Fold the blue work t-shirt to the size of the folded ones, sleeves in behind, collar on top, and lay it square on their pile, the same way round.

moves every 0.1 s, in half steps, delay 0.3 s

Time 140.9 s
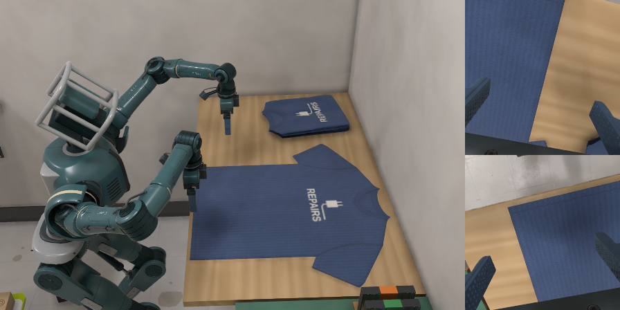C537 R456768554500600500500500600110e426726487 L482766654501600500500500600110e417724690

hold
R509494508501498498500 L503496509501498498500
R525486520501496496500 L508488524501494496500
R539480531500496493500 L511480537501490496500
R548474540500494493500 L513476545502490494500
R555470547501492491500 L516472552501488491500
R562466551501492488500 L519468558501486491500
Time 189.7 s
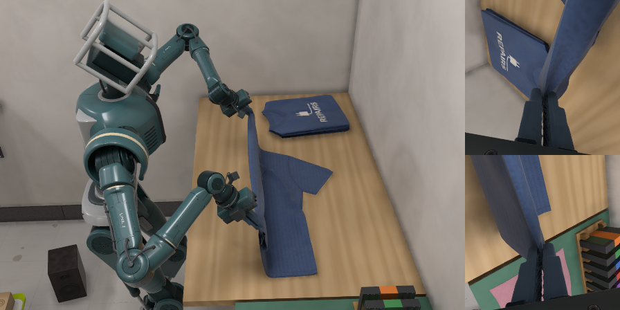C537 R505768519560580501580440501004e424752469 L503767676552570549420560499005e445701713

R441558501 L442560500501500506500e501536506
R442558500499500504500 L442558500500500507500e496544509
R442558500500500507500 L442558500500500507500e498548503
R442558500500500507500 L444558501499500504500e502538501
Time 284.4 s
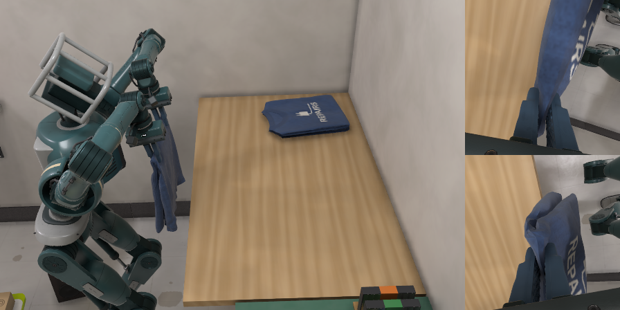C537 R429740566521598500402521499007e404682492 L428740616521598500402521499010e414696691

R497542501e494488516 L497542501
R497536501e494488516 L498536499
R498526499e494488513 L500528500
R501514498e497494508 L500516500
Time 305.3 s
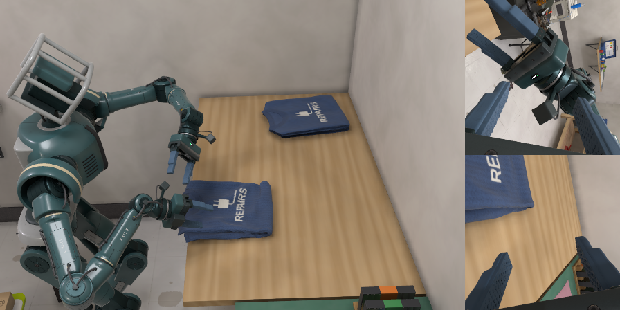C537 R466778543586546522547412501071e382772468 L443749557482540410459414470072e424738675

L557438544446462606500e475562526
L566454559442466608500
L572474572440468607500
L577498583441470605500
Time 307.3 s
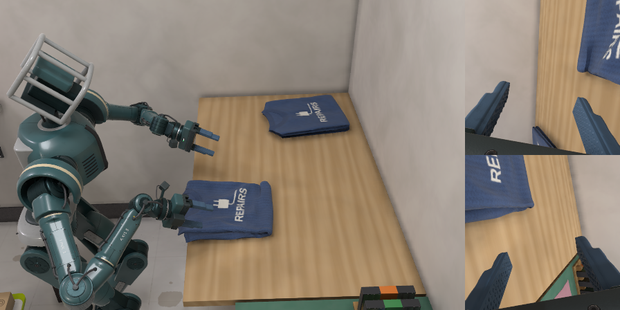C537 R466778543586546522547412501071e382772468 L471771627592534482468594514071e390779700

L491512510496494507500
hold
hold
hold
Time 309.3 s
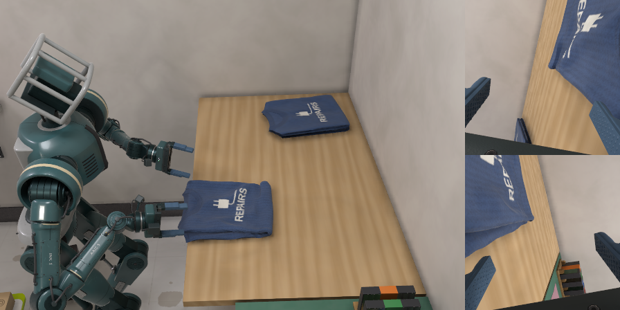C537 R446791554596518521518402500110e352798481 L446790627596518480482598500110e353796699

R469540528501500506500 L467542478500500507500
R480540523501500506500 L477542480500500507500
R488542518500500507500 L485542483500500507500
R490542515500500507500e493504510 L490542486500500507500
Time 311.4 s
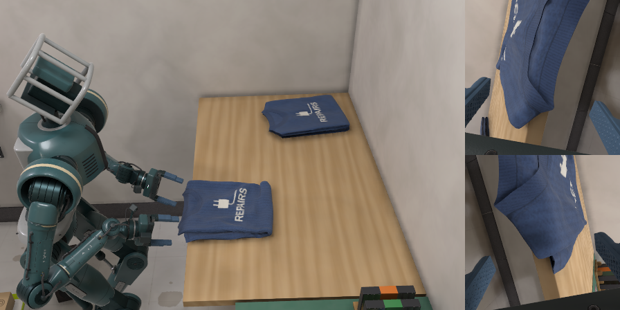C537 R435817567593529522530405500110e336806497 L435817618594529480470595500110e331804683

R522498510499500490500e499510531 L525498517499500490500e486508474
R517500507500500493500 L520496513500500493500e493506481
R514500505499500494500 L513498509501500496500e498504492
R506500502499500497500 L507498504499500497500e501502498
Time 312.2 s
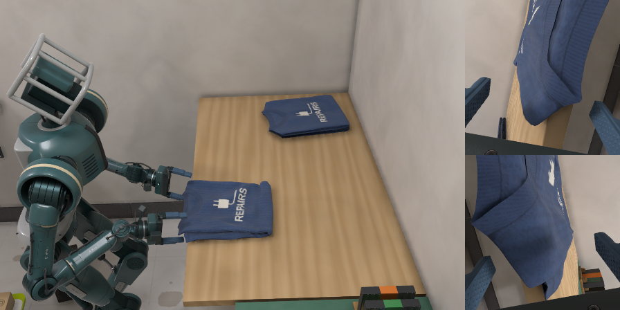C537 R443817570596517522518402500110e335811508 L444816625596518480482598500110e327807675

hold
R500500500500500500495 L500500500500500500495
hold
R500500500500500500495 L500502500500500500495
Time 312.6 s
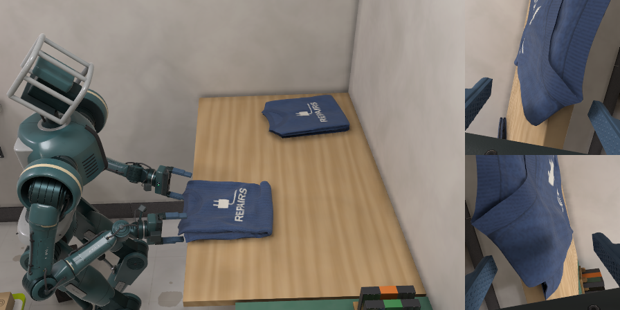C537 R443816570596517522518402500105e335811508 L444816625596517480482598500105e327807675

hold
R500500500500500500495 L500500500500500500495
hold
R500500500500500500495 L500500500500500500495
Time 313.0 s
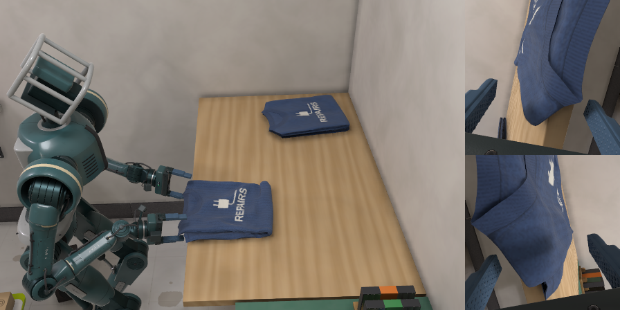C537 R443816570596517522518402500096e335811508 L444816625596517480482598500097e327807675

hold
R500500500500500500495 L500500500500500500495
hold
R500500500500500500495 L500500500500500500495
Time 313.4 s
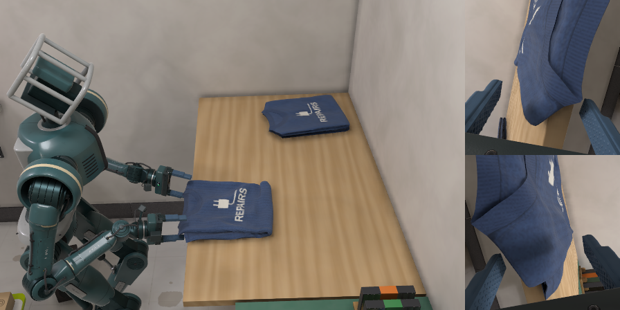C537 R443816570596517522518402500086e335811508 L444816625596517480482598500087e327807675

hold
R500500500500500500495 L500500500500500500495
hold
R500500500500500500495 L500500500500500500495
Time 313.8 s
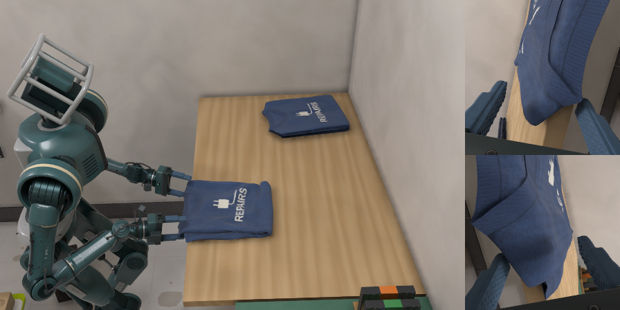C537 R443816570596517522518402500076e335811508 L444816625596517480482598500077e327807675

hold
R500500500500500500495 L500500500500500500495
hold
R500500500500500500495 L500500500500500500495
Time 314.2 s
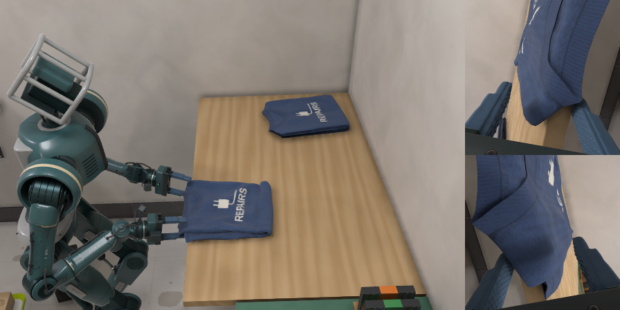C537 R443816570596517522518402500066e335811508 L444816625596517480482598500067e327807675

hold
R500500500500500500495 L500500500500500500495
hold
R500500500500500500495 L500500500500500500495
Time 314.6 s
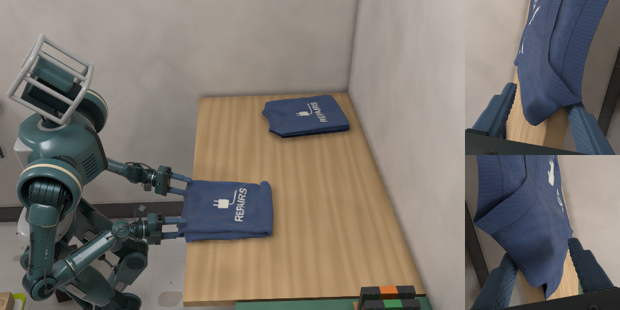C537 R443816570596517522518402500056e335811508 L444816625596517480482598500057e327807675

hold
R500500500500500500495 L500500500500500500495
hold
R500500500500500500495 L500500500500500500495
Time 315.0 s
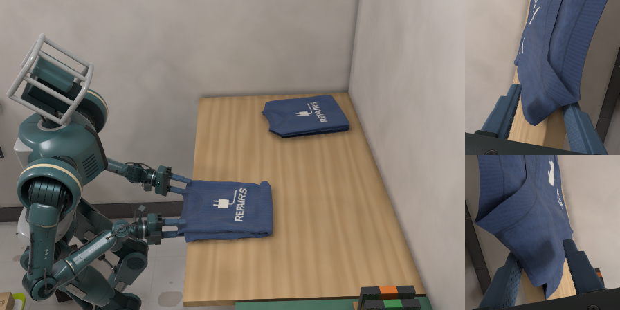C537 R443816570596517522518402500046e335811508 L444816625596517480482598500047e327807675

hold
R500500500500500500495 L500500500500500500495
hold
R500500500500500500495 L500500500500500500495
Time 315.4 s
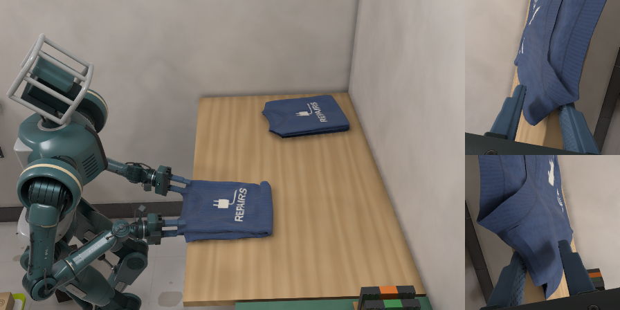C537 R443816570596517522518402500036e335811508 L444816625596517480482598500037e327807675

hold
R500500500500500500495 L500500500500500500495
hold
R500500500500500500495 L500500500500500500495
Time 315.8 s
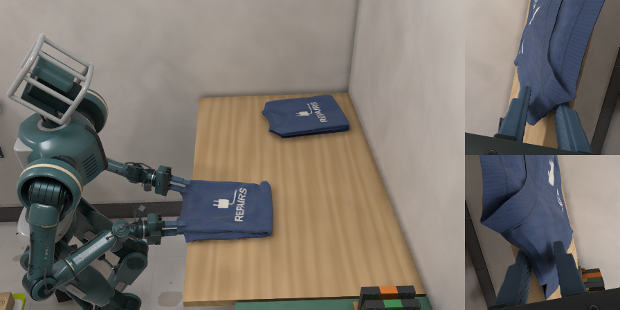C537 R443816570596517522518402500026e335811508 L444816625596517480482598500027e327807675

hold
R500500500500500500495 L500500500500500500495
hold
R500500500500500500497 L500500500500500500497
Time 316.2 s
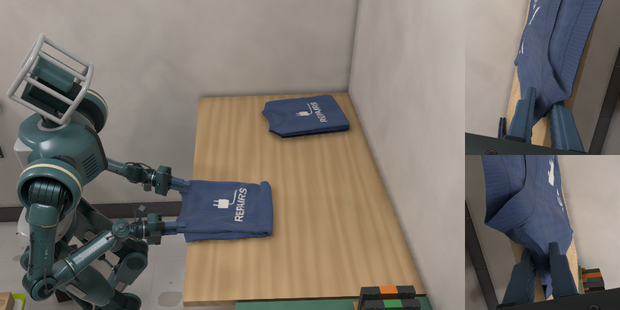C537 R443816570596517522518402500016e335811508 L444816625596517480482598500017e327807675

hold
R500500500500500500497 L500500500500500500497
hold
hold
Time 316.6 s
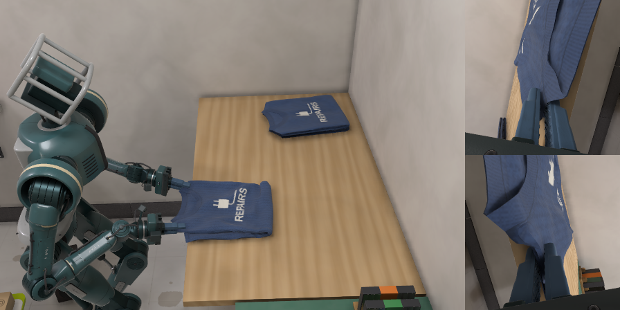C537 R443816570596517522518402500007e335811508 L444816625596517480482598500008e327807675

hold
L500500500500500500497
R500500500500500500505
hold
L500500500500500500505
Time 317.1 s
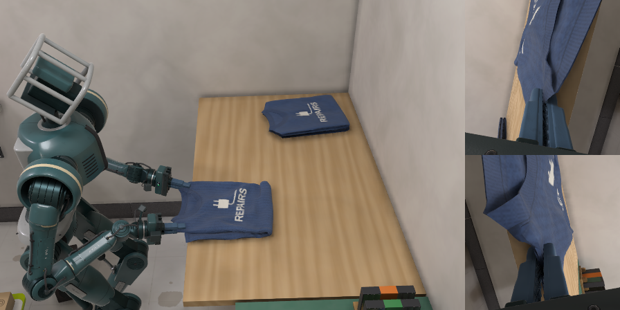C537 R443816570596517522518402500005e335811508 L444816625596517480482598500003e327807675

hold
hold
hold
hold
hold
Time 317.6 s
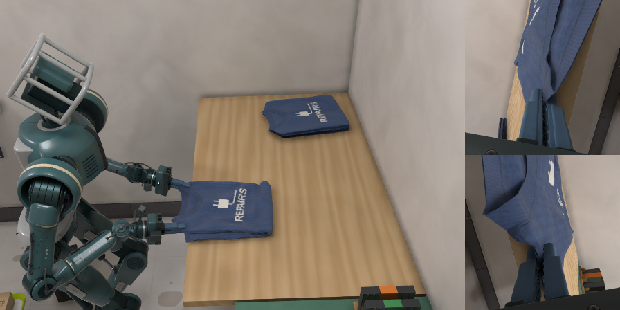C537 R443816570596517522518402500005e335811508 L444816625596517480482598500003e327807675

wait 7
R503490499 L502492501
R506482502 L504482501
R510472499 L508472498
R513464499 L513466499
R517458497 L518458498
R522452496e541502489 L521454497e550500522
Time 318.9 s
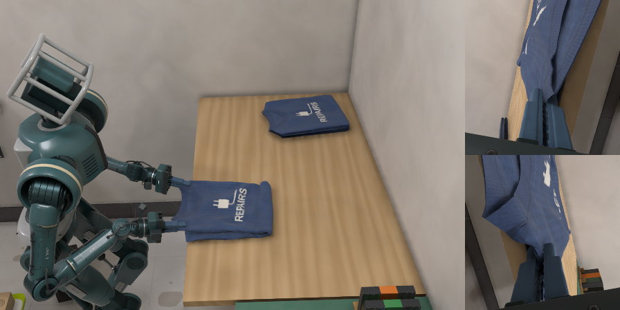C537 R444814571596518522518402500005e336811507 L445813625596517480482598500003e328807676

R528450495e549502488 L526452493
R532448492e554500488 L532450492
R533450486e555498486 L535452487
R536454483 L537454484
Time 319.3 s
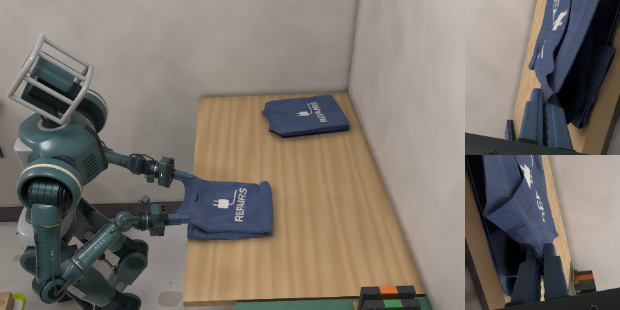C537 R448804570596517521518402500005e343811506 L449804624596517480482598500003e336807681

R539458481 L537458481
R539460481 L537462481
R535468480 L534470482
R531476482e537486481 L530476484
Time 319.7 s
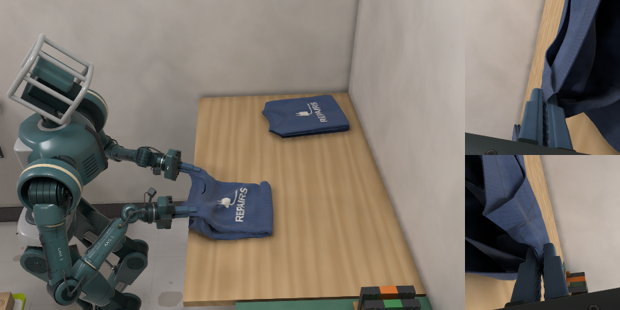C537 R456793567596518521518402500005e355811503 L457793621596517480482598500003e350808682

R524482485e528488483 L523482487
R517486490 L518486491
R509492494
hold
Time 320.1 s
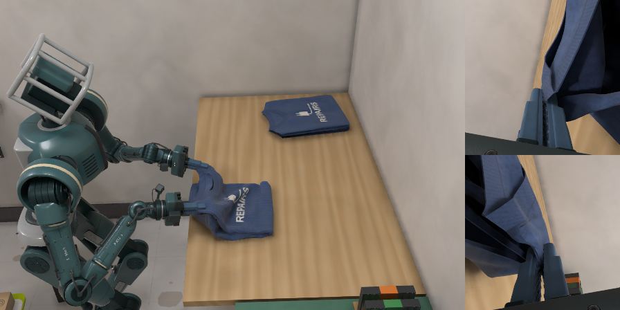C537 R464787563596517521518402500005e365809500 L464787617596517480482598500003e362809677

hold
L500500500
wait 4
R493504503 L493504503
R486510510 L487510508
R478516514 L479516513e473496518
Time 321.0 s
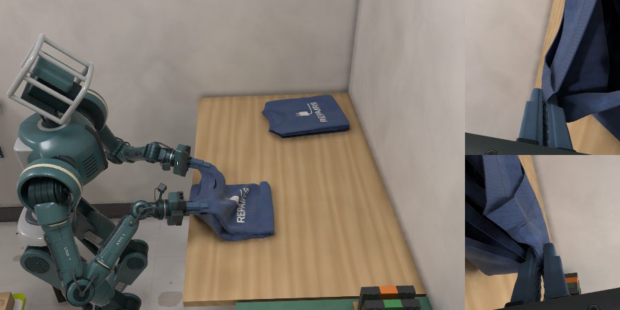C537 R466785562596517521518402500005e367808499 L466786617596517480482598500003e365809676

R472522517 L473520515
R468528519 L469528518
R465534520 L466532518
R462540520 L464538517
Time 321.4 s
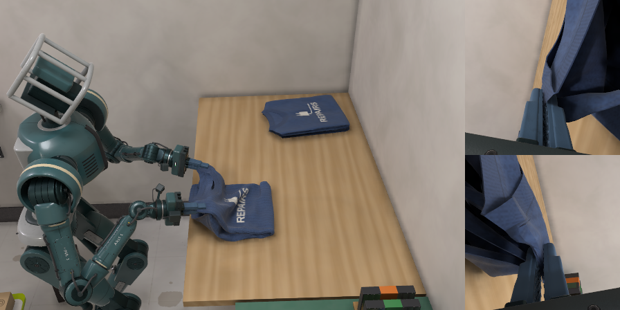C537 R463788564596517521518402500005e364809500 L463788618596517480482598500003e362809678

R461546519e446506512 L462542518
R463548516e448502509 L464546514
R468548512 L467546509
R471548507 L469544506e448494494
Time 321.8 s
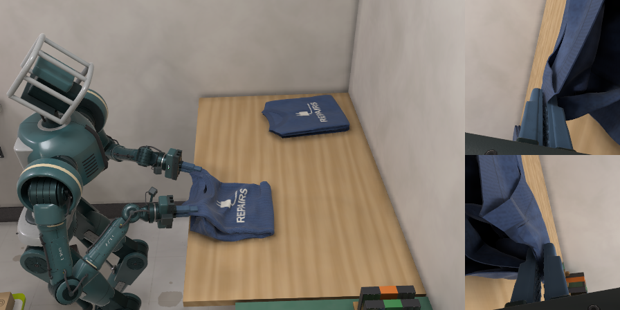C537 R455795568596517521518402500005e354811504 L456795622596517480482598500003e350808681

R473546504 L473544504e453494490
R479542503 L479540503
R484538502 L483536503
R487530501e483498500 L487528501
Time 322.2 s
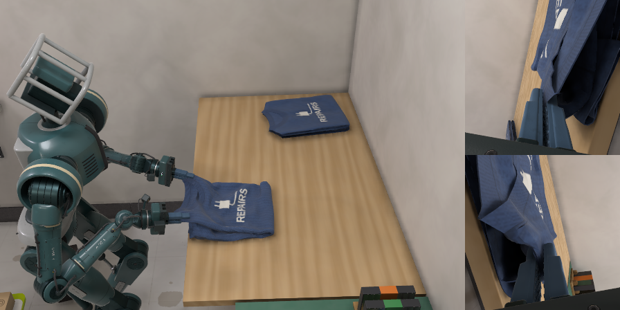C537 R447806571596517521518402500005e343812506 L448805624596517480483598500003e336807681

R490522501e496498492 L493520500
R496512499e500498493 L496510499
Re501498498
hold
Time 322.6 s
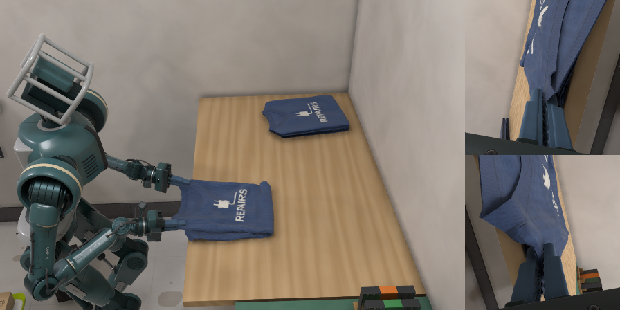C537 R443814571596517522518402500005e336811508 L444813625596517480483598500003e328806677

hold
hold
R500496500500500500533
R502494501
R502492501
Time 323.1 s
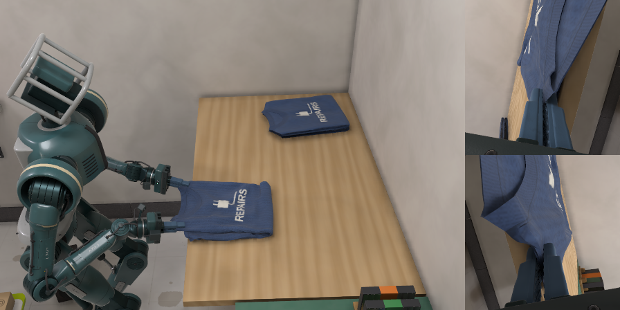C537 R443815571596517522518402500005e336810507 L443814625596517480482598500003e327806676

R500492500
R498494499
R497496498
R492498497e498496489
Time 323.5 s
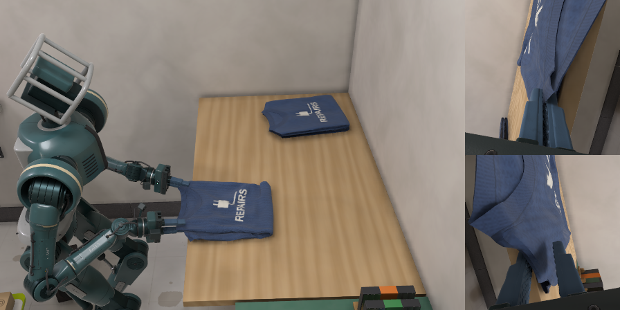C537 R443814571596517522518402500028e337811507 L443814625596517480482598500003e327806676

R488498497e501494484
R488498497e502494482
R491500496e504494483
Re504496491
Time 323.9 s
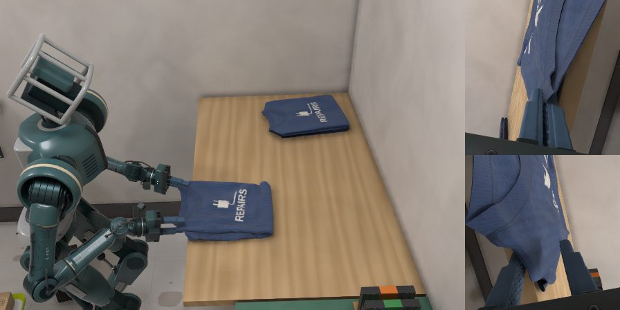C537 R442813571596518522518402500038e336810505 L443814625596517480482598500003e327806676

hold
R500500500
hold
hold
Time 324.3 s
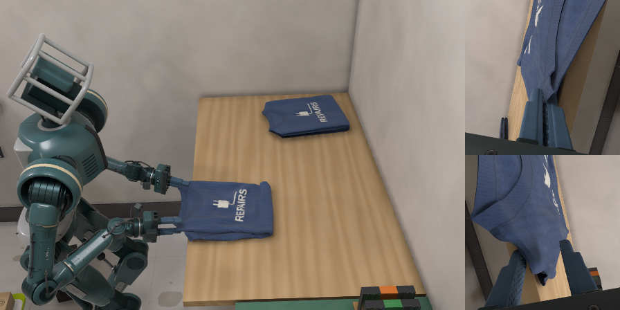C537 R440813570596517522518402500038e337809502 L443814625596517480482598500003e327806676

R500498500500500500495
Re492502509
R503498499500500500495
R506498499
R506496499501500498495e498502506
Re491502510
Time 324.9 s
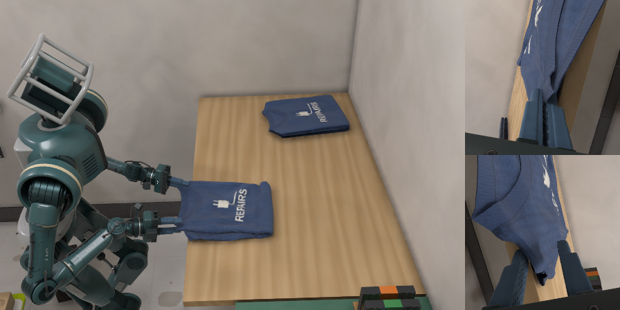C537 R440813570596518522518402500030e336809503 L443814625596517480482598500003e327806676

R500500500500500500495
hold
R501500498500500500495
hold
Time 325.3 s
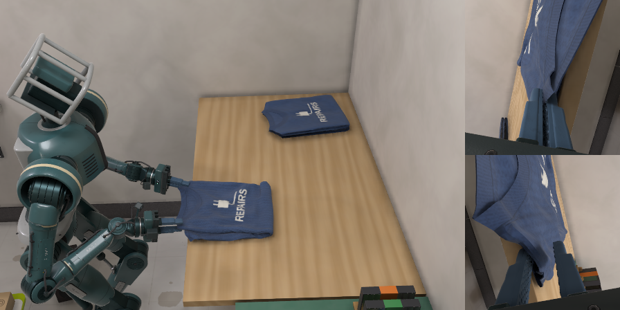C537 R441812570596517522517402499021e336809504 L443814625596517480482598500003e327806676

R500500500500500500495
hold
R500500500500500500497
hold
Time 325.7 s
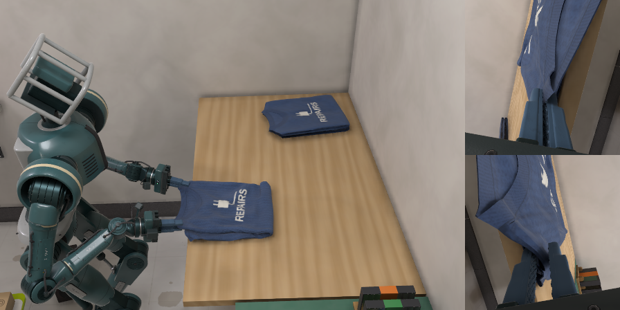C537 R441812570596517522518402499011e336809504 L443814625596517480482598500003e327806676

R500500500500500500497
hold
hold
R503494499 L503494499
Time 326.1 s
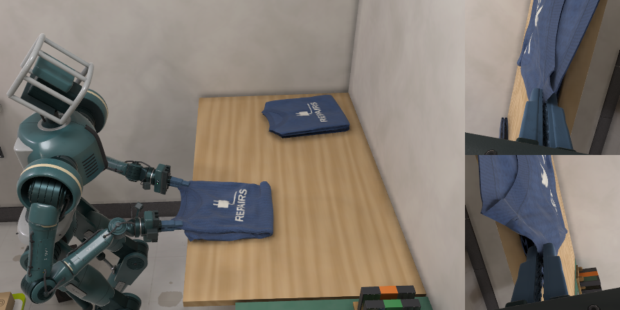C537 R441812570596517522518402499003e336809504 L443814625596517480482598500003e327806676

R506488499 L507488497
R509482497500500500505 L511480495
R513476495 L513472495
R516472494 L515468496
R516470494 L516468494
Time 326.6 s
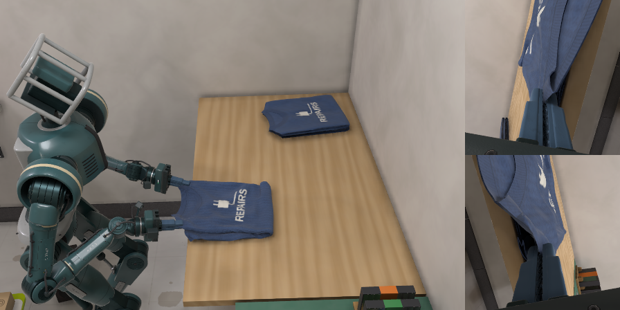C537 R442811569596517522517402499003e336810504 L444813624596517480482598500003e328806677

R514472493 L516468494e537502513
R514474493 L515470496e535502512
R512480496 L512478496e527502506
R507484497 L508484496
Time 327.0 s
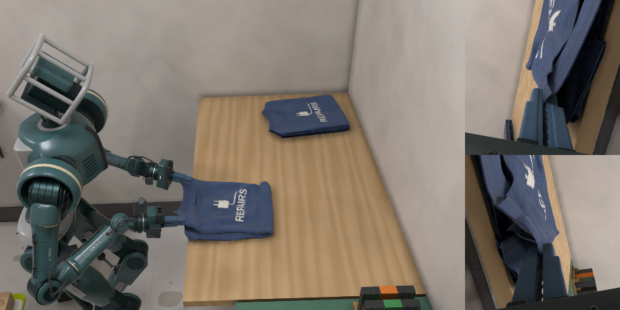C537 R445805568596517522518402499003e341810503 L447806623596517480482598500003e335807679

R504492498
L500498500
hold
hold
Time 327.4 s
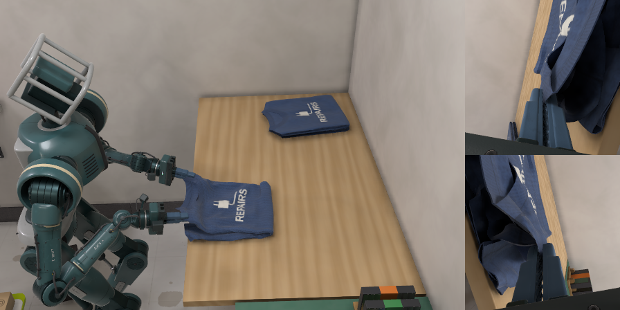C537 R447801567596517522518402499003e345810502 L450801622596517480482598500003e341808681

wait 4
R506500499499500502500 L506500499501500503500
R511500498499500504500 L512502496
R521502495500500507500 L523504494501500506500
R530504491499500509500 L530504491501500510500
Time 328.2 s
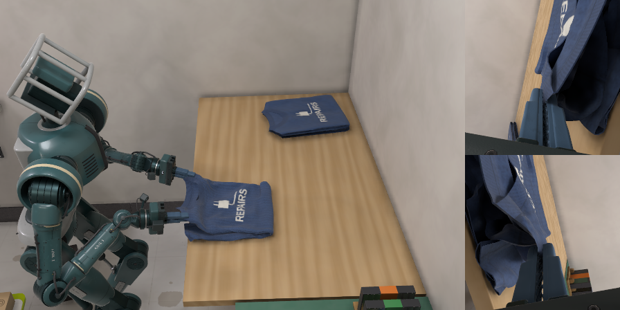C537 R448800567596517522517402499003e346810502 L450801622596517480482598500003e341808681

R534506492499500512500e548494486 L533504491501500513500
R534508492501498513500e548492486 L532508492500500514500
R528514495501498513500e537494491 L525514495500500514500
R519518496499500512500 L517520497501500513500
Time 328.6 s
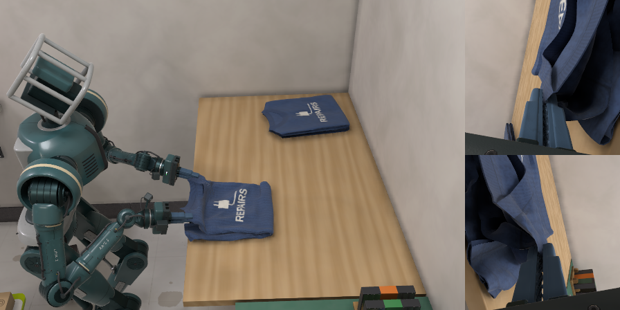C537 R452801566595522521522402500003e351810501 L455801621596522480478598500003e348809680

R513528499499500512500 L511528498501500510500
R510536499501500510500 L508538498499500509500e504500501
R507540500500500507500 L506540499500500507500
R504538501500500507500 L503538502501500506500
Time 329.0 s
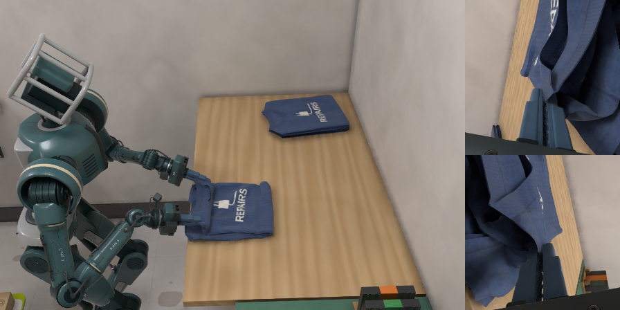C537 R458804565593530522531405500003e359809499 L460804620593531480468595500003e357809680

R500530500 L500530500
R498520499 L500520500
R500512500 L500512500501500503500
L500510500
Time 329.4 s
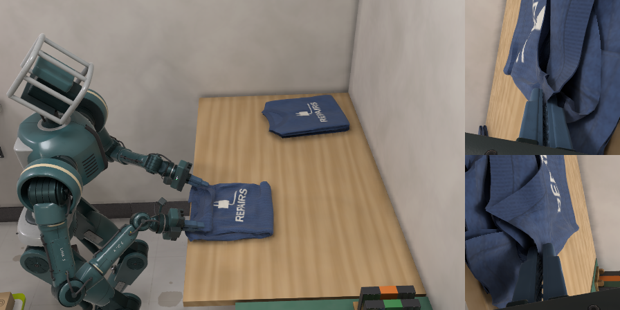C537 R460812565591536522537407500003e360809500 L462812620591536480463593500003e357809679

hold
hold
hold
hold
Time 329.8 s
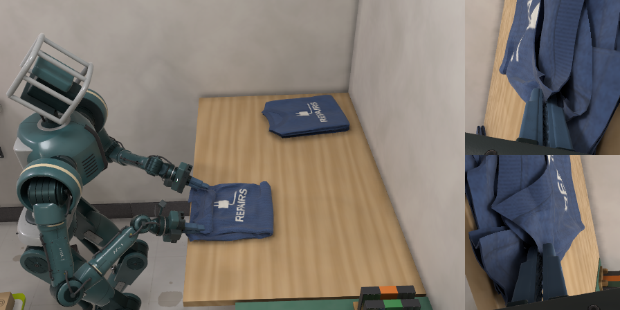C537 R460814565591536522537407500003e358810500 L462814620591536480463593500003e356809679

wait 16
R496504499 L494508501
R489504498e497496491 L488506499
R487502498 L486506500
R486504500 L483506500
R483504500 L482504502
R483502500 L481504499e488498507
